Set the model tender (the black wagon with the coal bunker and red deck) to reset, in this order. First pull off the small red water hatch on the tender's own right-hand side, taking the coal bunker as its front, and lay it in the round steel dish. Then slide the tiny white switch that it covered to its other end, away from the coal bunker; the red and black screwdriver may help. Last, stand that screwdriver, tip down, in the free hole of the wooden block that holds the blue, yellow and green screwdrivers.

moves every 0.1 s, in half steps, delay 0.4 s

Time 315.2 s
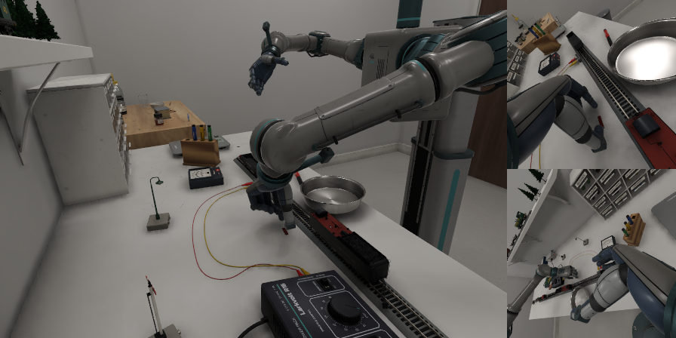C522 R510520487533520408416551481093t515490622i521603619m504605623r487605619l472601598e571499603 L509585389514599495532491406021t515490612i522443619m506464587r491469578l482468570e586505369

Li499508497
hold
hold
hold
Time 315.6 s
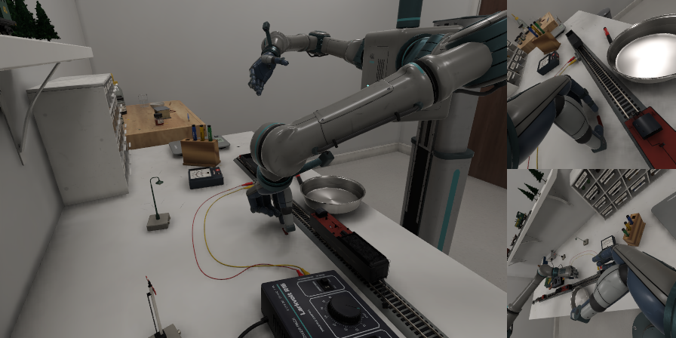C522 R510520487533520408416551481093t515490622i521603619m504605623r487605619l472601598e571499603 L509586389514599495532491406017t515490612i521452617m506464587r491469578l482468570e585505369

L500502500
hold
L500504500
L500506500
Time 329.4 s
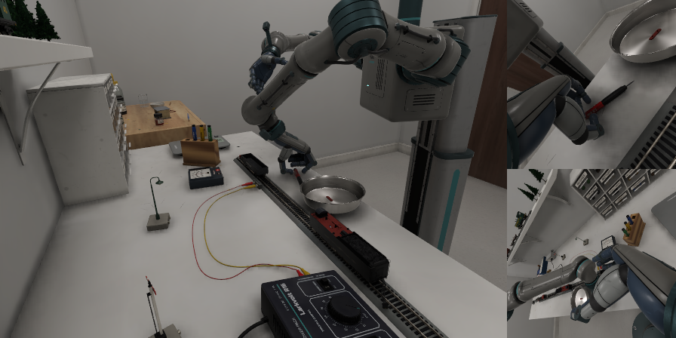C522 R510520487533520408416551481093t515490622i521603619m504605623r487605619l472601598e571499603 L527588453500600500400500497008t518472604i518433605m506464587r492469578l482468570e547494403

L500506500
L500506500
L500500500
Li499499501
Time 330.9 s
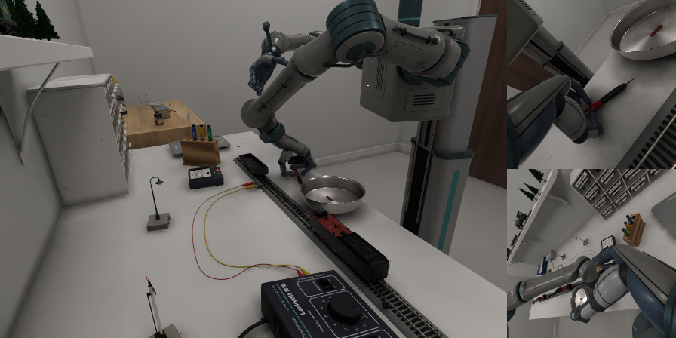C522 R510520487533520408416551481093t515490622i521603619m504605623r487605619l472601598e571499603 L527590454501600500400501497002t518468604i518437605m506464587r492469578l482468570e546495404

Lt500500499i500501499
Lt500498498i500503498m500501497r500500497l501500498
Lt500496497i501504497m500502496r500501496l502501496
Lt500496498m500502496r500501496
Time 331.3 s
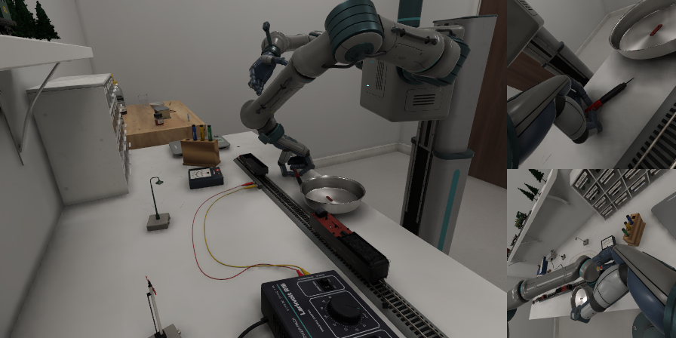C522 R510520487533520408416551481093t515490622i521603619m504605623r487605619l472601598e571499603 L527590454502600500400502496000t518466604i519442604m506464587r492469578l482468570e546495404

Lt500495499i501506498m500502496r500501496l502501496
Lm500502496r500501496l501501496
Li501506497m500502496r500501496
Lm500501496r500501496l501501496
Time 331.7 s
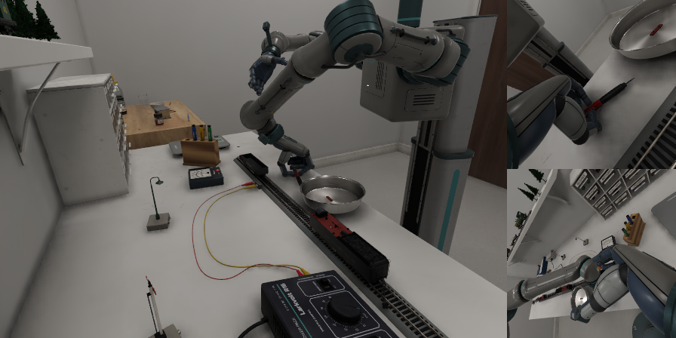C522 R510520487533520408416551481093t515490622i521603619m504605623r487605619l472601598e571499603 L527590454502600500400502497000t518465603i519442603m507465584r492470575l483469567e545495404

Lm500501496r500501496l501500497
Lm500501496r500501496l501500497
Lm500501496r500501496
Lm500501496r500501496l500499498
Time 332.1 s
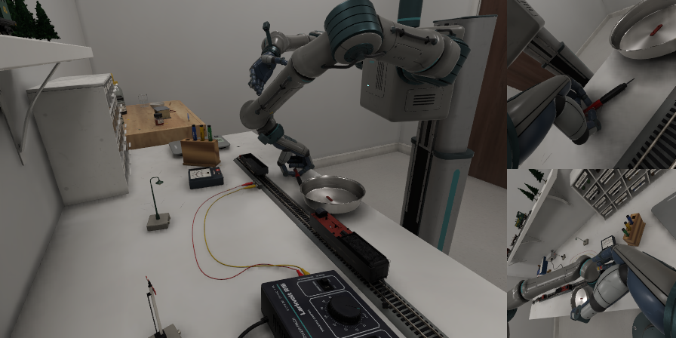C522 R510520487533520408416551481093t515490622i521603619m504605623r487605619l472601598e571499603 L527590454502600500400502497000t518464604i519442604m507467579r492471572l483470563e546495404

Rt517510503i501507497m500503499r500501500
Rt546535498i502520490m500512497r499508497l499502499 Lm500500497r500500497l500499499
Rt559565481i504527483m500531486r498519490l496506496
Rt541585461i505529477m500537479r496527482l492512490
Rt503582454m501526484r496526479l491514488 Lm500499498r500499498
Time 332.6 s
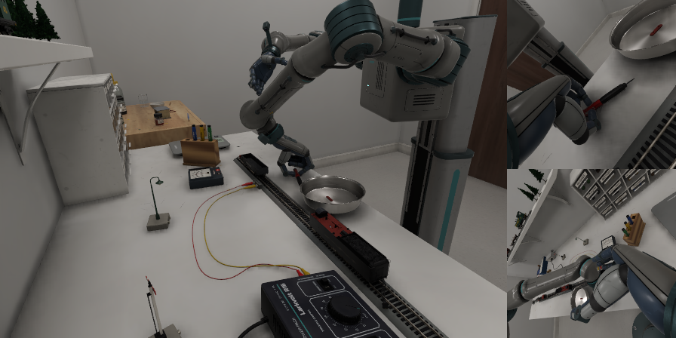C522 R510520487533520408416551481093t515490622i521604619m504605623r487605619l472601598e571499603 L527590454502600500400502497000t518464604i519442604m507469573r492472567l483470558e546495404

Rt482555467i502510489m501513489l492513486
Rt479528483i500501499m500507493r499508491l497504495
Rt489507498i500496504m500498502l499502497
Rt493495508i502492509m500459522r501481515l500493507
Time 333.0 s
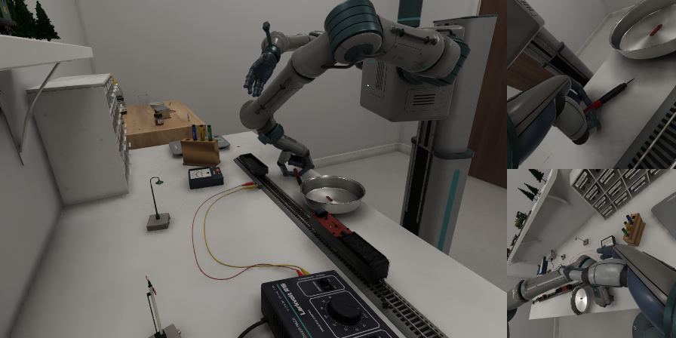C522 R510520487533520408416551481059t579562599i526634600m504638608r485628607l466610592e571499603 L527590454502600500400502497000t518464604i519442604m507469571r492472565l483469557e546495404

Rt489486516i502481516m501405511r504429522l504463519
Rt481480517i502478517m501393475r507395490l514427507
Rt481483510i501482512m500423454r508409460l518421479
Rt485489505i500488506r505452455l510445466
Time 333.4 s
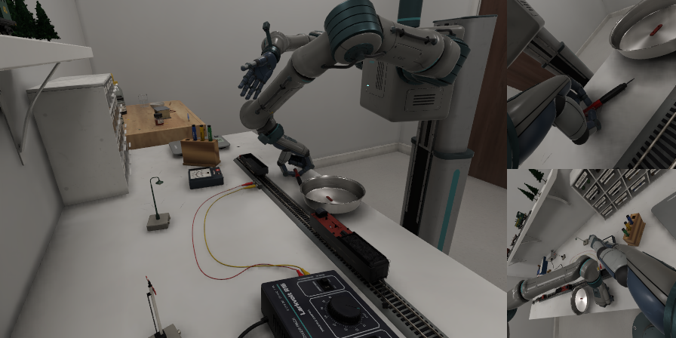C522 R510520487533520408416551481024t558602576i527637597m504645602r483640595l461618584e571499603 L527590454502600500400502497000t518464604i519442604m507468570r492471565l483469557e546495404

Rt492495501m500494487l508478470
Rt496497502m500498493r501497491l506496486
Rt499498500r500499493l503499494 L500498500t500496497i501507496r499500498
Rr500499495l502500497 L500476500t500494496i501508495
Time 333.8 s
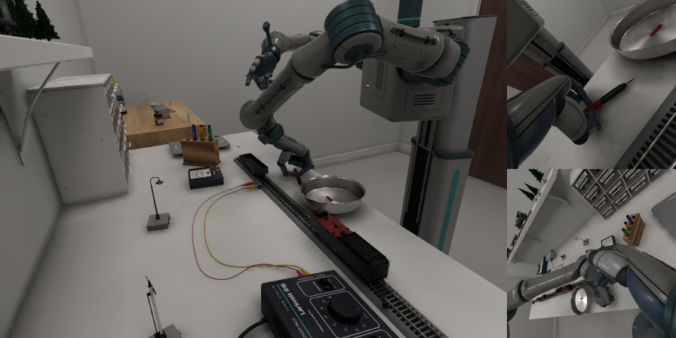C522 R510520487533520408416551481000t538582593i529614614m505532586r490532587l473539587e571499603 L527590454502600500400502497000t518464604i519442604m507468570r492471565l483469557e546495404

L502452498502502500500
L502436486504510499500i502508495
L503434471506518499500
L503450461508526499500
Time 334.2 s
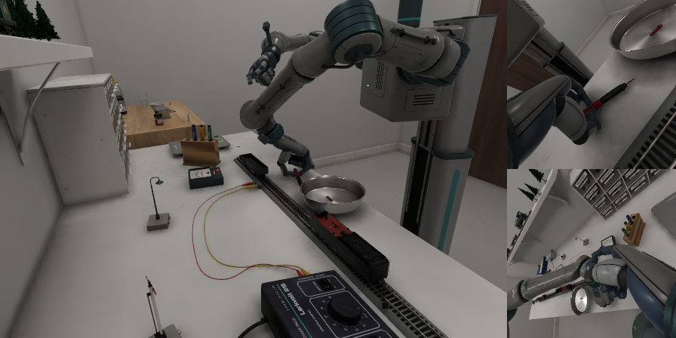C522 R510520487533520408416551481000t532578595i529610615m505529575r492526570l481529565e571499603 L527589454503600500400503497000t518464604i519442604m507468570r492472564l483469557e546494404

L504468455508532499500
L504474451508534499500
L504476451510534498500
L503476449510536498500
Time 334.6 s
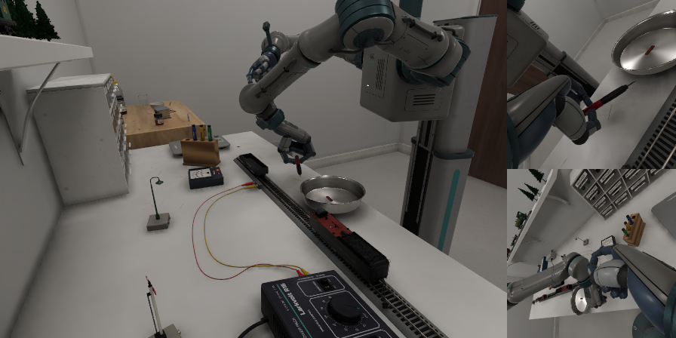C522 R510520487533520408416551481000t533578594i529610615m505528574r492526569l481529564e571499603 L528577451503600503400502504000t517464604i520442603m507468570r492472564l483469557e550488401

L505476448510536498500
L504476451508536499500
L503474449508536499500
L504474451510534498500
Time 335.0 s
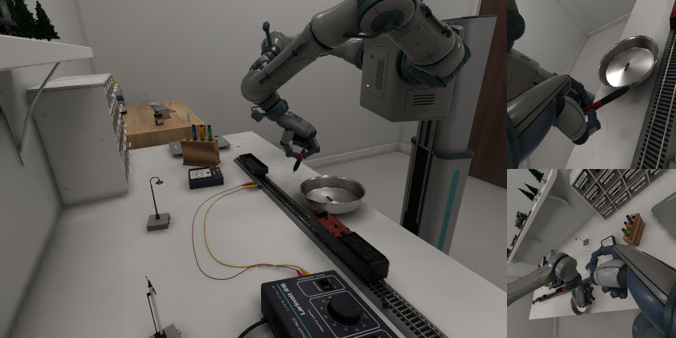C522 R510520487533520408416551481000t533578594i529610615m505528574r492526569l481529564e571499604 L529570439505599510405501532000t517463604i520442603m507468570r492472564l483469557e558481395

L503476449510534498500
L503476449508536499500
L504476451508536499500
L504476451510536498500
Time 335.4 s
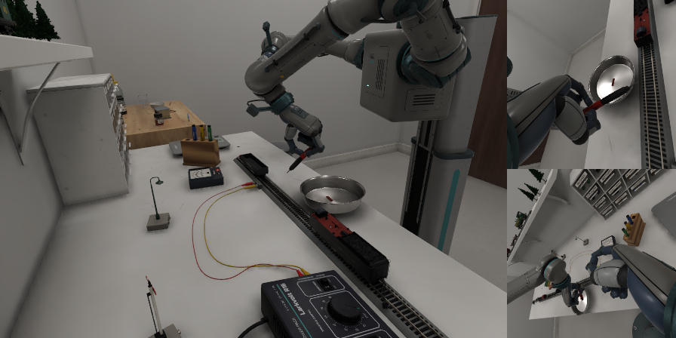C522 R510520487533520408416551481000t533578594i529610615m505528574r492526569l481529564e571499604 L530565428509598516417499556000t517463604i520442603m507468570r492472564l483469557e565476391

L503474449510536498500
L503474449508534499500
L504476451508534499500
L504478451508536499500
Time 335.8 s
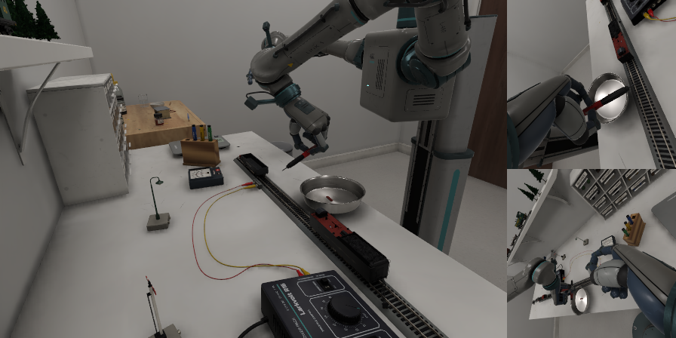C522 R510520487533520408416551481000t533578594i529610615m505528574r492526569l481529564e571499604 L531559418515597521435494575000t517463604i520442603m507468570r492472564l483469557e574472388

L504480451508536497500
L504484451507534495500
R500502498 L502490451505534493500t502494496i501508496
R504506487503496508500 L502496453503534491500
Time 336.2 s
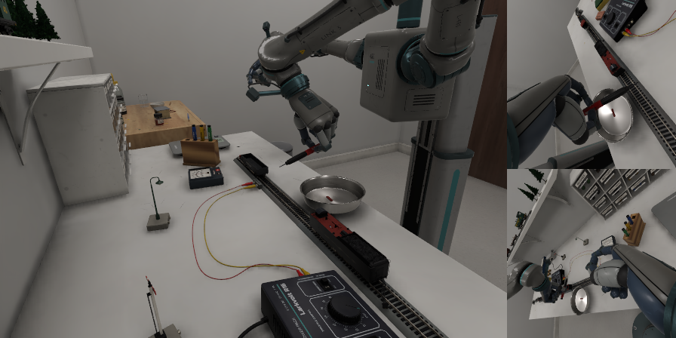C522 R510520487533520408416551481000t533578594i529610615m505528574r492526569l481529564e571499604 L532554408521595524454488588000t517463604i520442603m507468570r492472564l483469557e581469386

R508514476507492515500 L502500453503536491500
R512522463510488523500 L502502453503536491500
R517526455513486528500 L502502453500536490500
R518528452513484530500 L502502453500534490500e505480517
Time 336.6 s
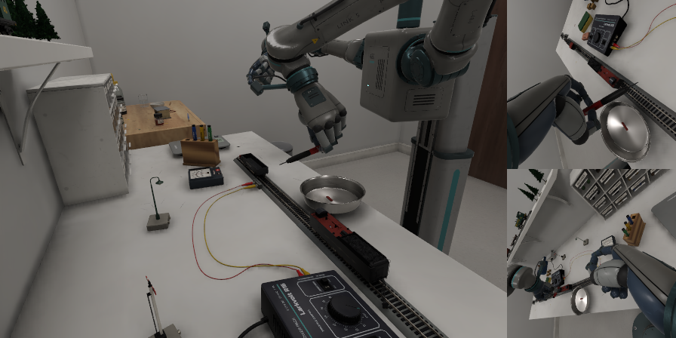C522 R510520487533521408416550481000t533578594i529610615m505528574r492526569l481529564e571499603 L533551396532592522481484597000t518463604i521443604m507468570r492472564l483469557e589467384

R518528450513484530500 L502504455500534490500e494446558
R518528450513484530500 L502502455501534492500e492440570
R518528452511484531500 L502500455501534492500e495460554
R518528450511486531500 L502500453503536491500e498476535
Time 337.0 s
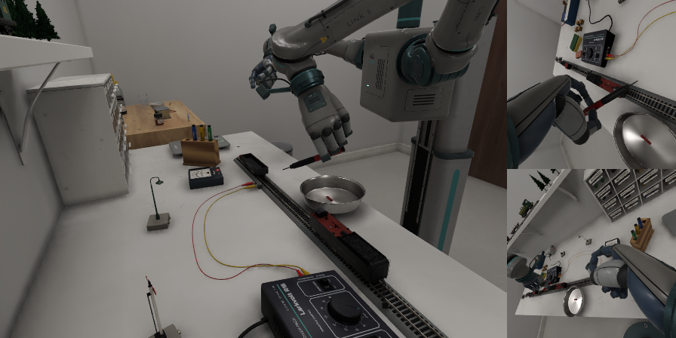C522 R514525478537534414410536476000t533578594i529610615m505528574r492526569l481529564e565496599 L534551385544589513506482598000t518464604i521443604m507468570r492472564l483469557e592464386

R519528448514486532500 L504502453502536489500e498482525
R518528450514484532500 L504502453500534490500e499486520
R518530452513484530500 L504504455501534492500e501490516
R518530452513484530500 L504502455503536491500e502492514
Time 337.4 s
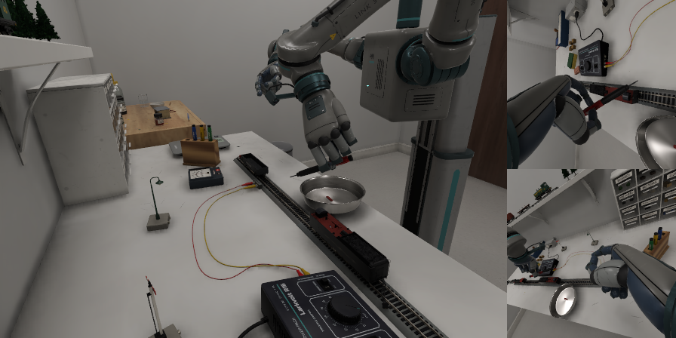C522 R517531469537549421407520468000t533578594i529610615m505528574r492526569l481529564e559492593 L535551376551586504527480594000t518464604i521443604m507468570r492472564l483469557e590456396

R520528450513484530500 L504502455502536489500e502494510
R518528450513486530500 L504502455500534490500e501496506
R518528450514486532500 L505502457501534492500e501496506
R520528450512486532500 L503502461501530492500e503498504
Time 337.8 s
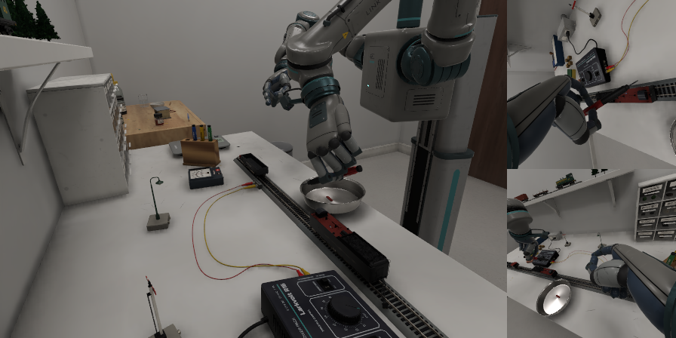C522 R521539457532566433410499456000t533578594i529610615m505528574r492526569l481529564e552481578 L536552364558581489552475582000t519464604i521443604m507468570r492472564l483469557e590452401

R522530450512484532500 L504504465501528492500e500500500
R520530450513484530500 L503514471501522494500e490502504
R520530452513484530500 L503522479501516496500e479502508
R520530452513484530500 L500528490e472502513
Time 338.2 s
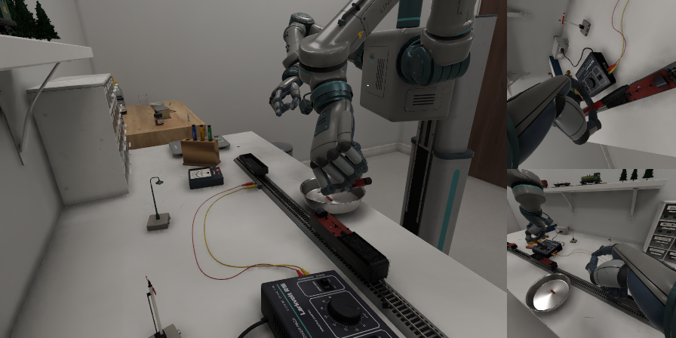C522 R525546447522579443418484445000t533578594i529610615m505528574r492526569l481529564e544486568 L537552354559577474569469566000t519464604i521443604m507468570r492472564l483469557e590452402

R519528454511486531500 L502528498e468504516
R511518472507492519500 L500518500e480502512
hold
hold
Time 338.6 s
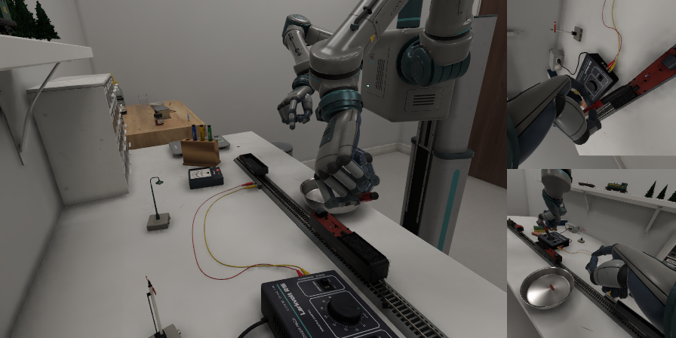C522 R529553436509588454431472434000t533578594i529610615m505528574r492526569l481529564e540487554 L538556348558574466576465554000t519464604i521443604m507468570r492472564l483469557e586452404

hold
R504508489501496506500
R510516476507492515500
R514522465510490521500
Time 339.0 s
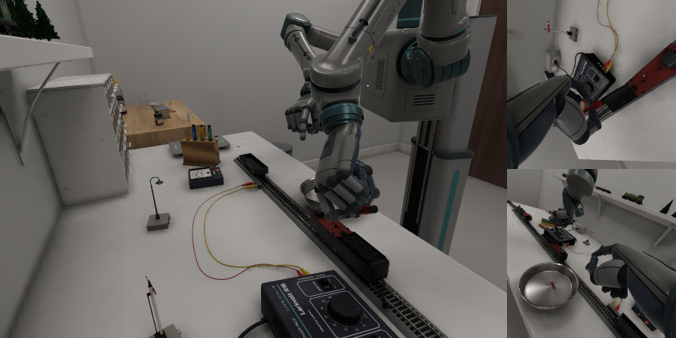C522 R531556431501591458438468429000t533578594i529610615m505528574r492526569l481529564e539487549 L538559348558574467576465555000t519464604i521443604m507468570r492472564l483469557e583453405

R517526458510488523500 Lt501493495i499507496
R512534449508488523500
R502542443508488521500
R494544442507492515500
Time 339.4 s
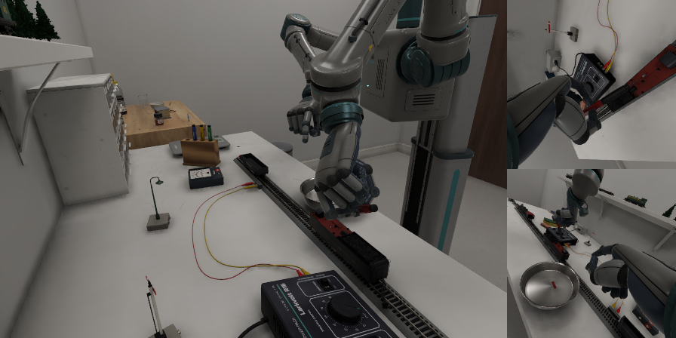C522 R532558428496592461443466425000t533578594i529610615m505528574r492526569l481529564e539486542 L538559348558574466576465555000t519464604i521443604m507468570r492472564l483469557e583453405

R487542445503496508500 L500502500
R482538452 L500508500
R481534459e498542466 L498514500
R484532464 L498516500
